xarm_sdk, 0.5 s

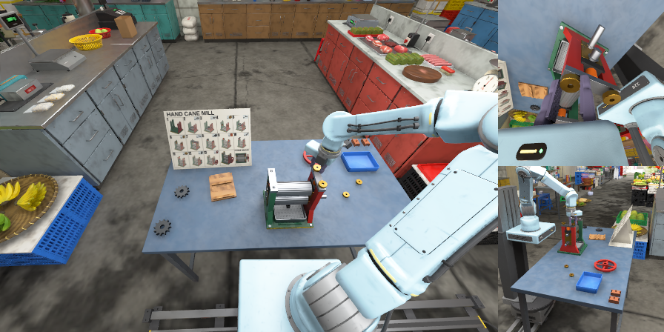R 458 -81 247, -1 0 -100, -75 -67 1, 29. Base. Head 0 49. Camera 18 185 779, 65 0 -76, 0 -100 0
arm.set_servo_cartesian([458.2, -80.8, 247.2, 179.6, 0.2, -48.2])
arm.set_gripper_position(344)
base.move(0.0, 0.0, 0.0)
head.move(-0.1, 49.3)

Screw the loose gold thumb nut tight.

arm.set_servo_cartesian([458.3, -81.8, 247.2, 179.6, 0.2, -48.3])
arm.set_gripper_position(519)
base.move(-0.1, 0.0, 0.0)
